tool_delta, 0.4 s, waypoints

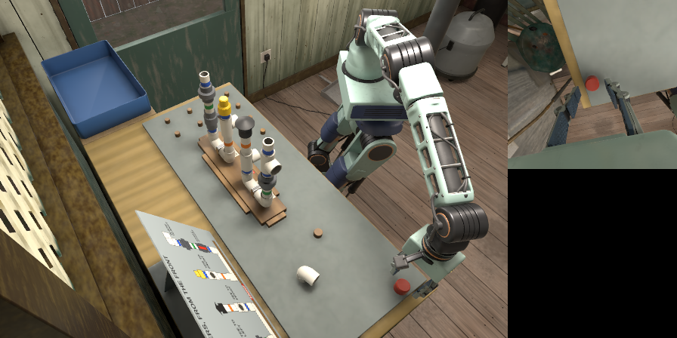R 361 853 319, 0 100 0, -56 0 83, 58. Base. Camera 926, -1 79 61, 100 1 0

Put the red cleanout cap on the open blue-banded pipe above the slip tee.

R500500528501500499500 B500500500
